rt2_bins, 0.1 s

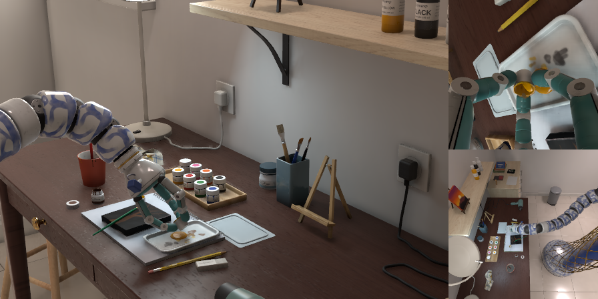R 612 417 51, 65 -8 -75, -70 32 -64, 21, tips 0 -17 146, 16 10 146, -17 10 146. Camera 997 -959 711, -19 92 -33, 98 19 -2

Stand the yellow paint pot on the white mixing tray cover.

0 128 128 128 137 145 128 244 128 128 128 128 128 128 128 128 128
